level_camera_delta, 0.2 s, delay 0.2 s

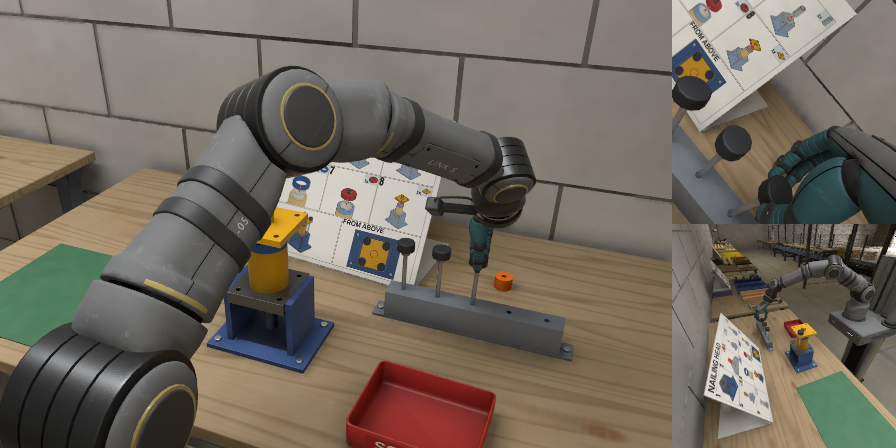R 213 473 779, -1 100 1, 27 0 96, 20, tips 13 23 104, 21 55 105, 5 56 105. Base. Camera 605, 0 47 88, 100 0 0

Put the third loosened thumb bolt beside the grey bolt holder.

R500499500501499499505t500497500i500503500m500503500
